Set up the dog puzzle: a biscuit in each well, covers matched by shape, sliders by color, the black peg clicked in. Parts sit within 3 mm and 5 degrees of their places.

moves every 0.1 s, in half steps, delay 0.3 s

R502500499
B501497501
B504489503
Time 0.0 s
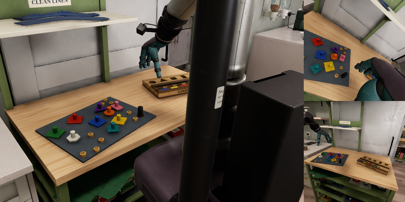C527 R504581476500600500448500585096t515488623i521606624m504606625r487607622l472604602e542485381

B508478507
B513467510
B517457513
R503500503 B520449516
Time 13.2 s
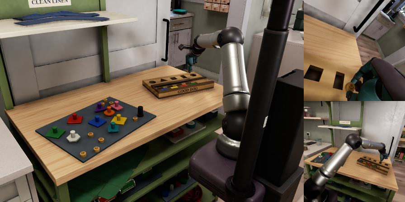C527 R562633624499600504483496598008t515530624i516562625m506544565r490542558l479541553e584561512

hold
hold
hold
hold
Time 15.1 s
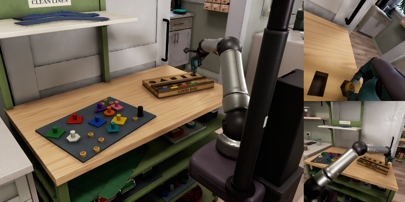C527 R572641637499600505487495599008t516530624i516562626m507545563r490543556l478542551e587571520

hold
Rt500500501i500502500m500498503r500498503l500499503
Rm500500506r500499503
Rm500500506r500498506l501498506
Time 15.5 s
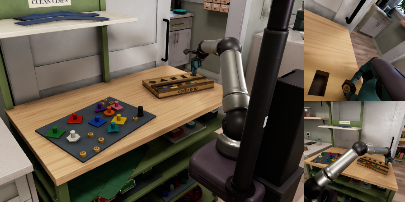C527 R572642637499600505487495599012t515527624i516564626m507545563r490543556l478542551e587572521

R501496496t500497500i499503500m500500503r500500504
R496482493m500500502r500500504l500500503
R488468487m500500502r500500502l500500502
R466460470500502500500r500500502
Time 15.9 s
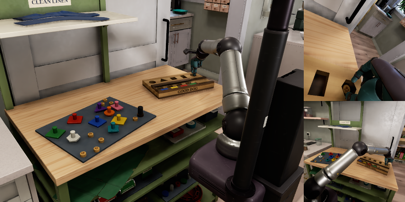C527 R572642637499600505487494599013t515527625i516567626m507544569r490541561l478539556e587572521

R442464450500504500500m499500502
R415472429499508498500m499500502r500499501l501500501
R396482414499510498500m500500502r500499501
R387490406499512498500m500500502r500499501
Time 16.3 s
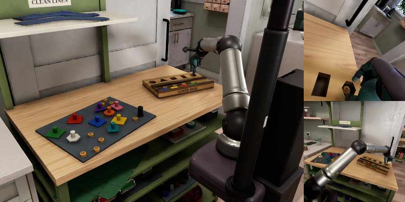C527 R570638635499600505488494599017t515524625i515569626m507544571r490541564l478539559e586569519

R387494404500512500500
R387496404500514500500
R386498402498514501500m500500501
R384498403498514501500
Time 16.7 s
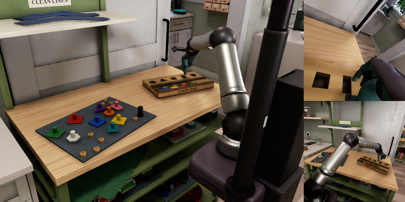C527 R556636624500600505492495600018t515524625i515569626m506544573r490540565l479539559e576560510

R384498403500512500500
R385498405500512500500
R385498405500512500500
R385498405500512500500
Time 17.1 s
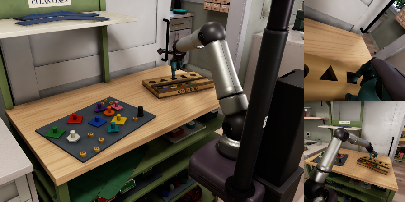C527 R536635607500600505500495600017t515524625i515569626m506544574r490540566l479539559e562553499

R385500405500512500500
R385498405500514500500e443502440
R385498405500514500500
R387498404500514500500
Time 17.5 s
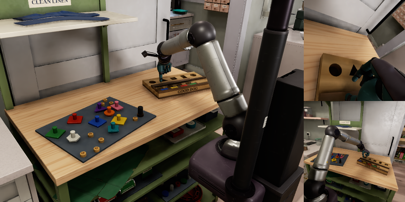C527 R517635593500600505507495600017t515524625i515569626m506544574r490540566l479539559e551551488

R385498405500512500500
R387500404500512500500
R385500405498512501500
R385500405498512501500
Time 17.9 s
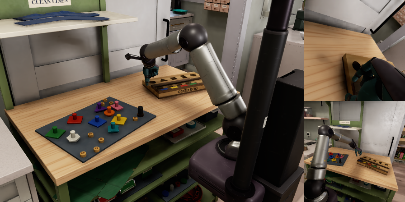C527 R499635578501600505514495599017t515524625i515569626m506544574r490540566l479539559e542551478

R385498406498512501500
R387500404500512500500
R389502405500512500500
R398510413500510500500
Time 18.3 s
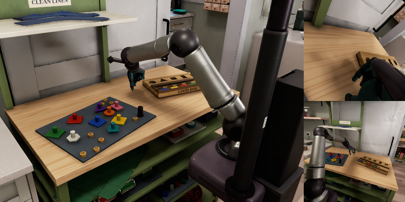C527 R483635565501600505520495598017t515524625i515569626m506544574r490540566l479539559e533554471

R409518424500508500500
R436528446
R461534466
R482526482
